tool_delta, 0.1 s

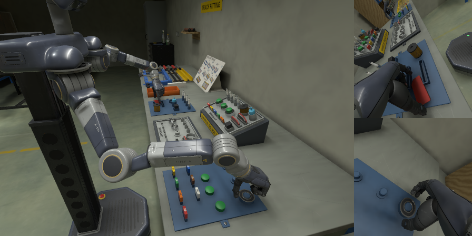R 230 507 420, 0 100 0, 98 0 22, 66, tips 15 6 125, 23 87 126, 6 87 125, -10 40 66, -22 39 60. L -155 511 1272, 0 100 0, -43 0 90, 61, tips 15 5 125, 15 -99 125, 6 -44 74, -10 -40 66, -21 -39 59. Base. Camera 544, -1 47 88, 100 1 0

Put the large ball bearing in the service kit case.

R500500509500500500499t500501500i500500500m500500500l500500499 L500500511500500500501t500500500i500500500m500500500l500500500
